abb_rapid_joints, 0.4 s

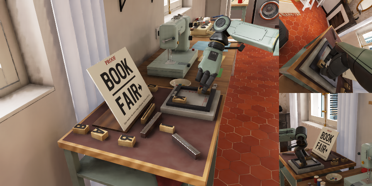R joints 46 20 77 36 -100 -121, 508 -284 54, 25 -15 -96, 27 96 -8, 10, tips 19 36 148, 21 75 150, 9 53 76, -13 51 68. Torso joints 740. Base. Camera 628 632 484, 16 -88 -44, -99 -14 -6
MoveAbsJ [46.3,19.6,77.4,36.0,-100.5,-121.2], vmax, fine, tool0;
g_MoveTo 9.8;
Set_thumb [19.4,35.5,148.1];
Set_index [20.8,75.4,149.6];
Set_middle [8.6,53.5,76.3];
Set_ring [-13.4,50.7,68.0];
Set_torso [740.1];
Set_base [0.0,0.0,0.0];

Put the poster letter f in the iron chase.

MoveAbsJ [46.3,19.7,77.1,36.0,-100.3,-121.3], vmax, fine, tool0;
g_MoveTo 10.6;
Set_thumb [19.4,34.5,148.1];
Set_index [20.8,76.7,149.8];
Set_middle [8.6,53.5,76.2];
Set_ring [-13.4,50.4,68.3];
Set_base [0.1,0.0,0.0];
